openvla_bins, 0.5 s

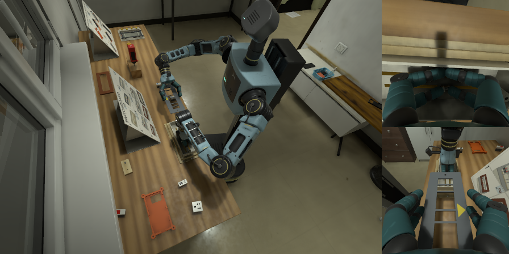R -112 -182 1083, 27 96 5, -92 27 -29, 80, tips 19 -48 131, 19 48 131, -19 50 131, -19 -50 131. L -35 84 1073, 0 59 81, 45 72 -53, 0, tips 19 7 109, 19 -7 108, -19 -11 109, -19 12 109. Base. Camera 933, 9 -57 -81

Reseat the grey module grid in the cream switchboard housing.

128 128 128 128 128 128 183 128 128 128 128 128 128 128 128 128 128 128 128 122 111 83 128 128 128 1 128 128 128 128 128 128 128 128 128 128 128 128 128 128 128
